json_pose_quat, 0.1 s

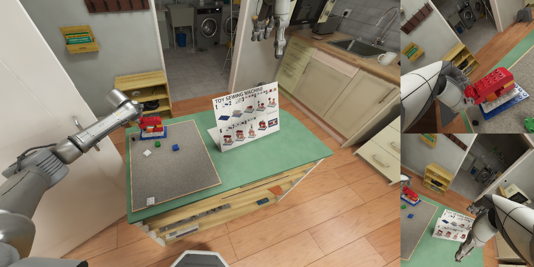R 585 -144 590, 0 0 -100, 99 16 0, 104, tips 9 -10 133, 25 112 135, 6 113 135, -11 113 131. L 770 373 138, 0 0 -100, -99 -17 0, 26, tips 15 -29 134, 26 -71 136, 7 -71 135, -11 -47 60. Base. Camera 136 4 735, 67 3 -74, 4 -100 0
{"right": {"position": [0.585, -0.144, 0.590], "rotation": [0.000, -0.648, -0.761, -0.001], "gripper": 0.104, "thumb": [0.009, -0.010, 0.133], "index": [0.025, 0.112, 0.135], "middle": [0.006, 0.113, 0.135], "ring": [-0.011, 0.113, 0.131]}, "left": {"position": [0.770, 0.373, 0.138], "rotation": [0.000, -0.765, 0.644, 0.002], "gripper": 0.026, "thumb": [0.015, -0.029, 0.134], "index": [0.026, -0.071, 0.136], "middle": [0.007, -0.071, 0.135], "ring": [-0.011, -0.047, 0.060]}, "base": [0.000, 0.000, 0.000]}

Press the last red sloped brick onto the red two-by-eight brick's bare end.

{"right": {"middle": [0.007, 0.113, 0.135]}, "left": {"position": [0.770, 0.372, 0.137], "gripper": 0.011, "thumb": [0.018, -0.060, 0.123], "index": [0.023, -0.053, 0.130], "middle": [0.006, -0.056, 0.128]}}
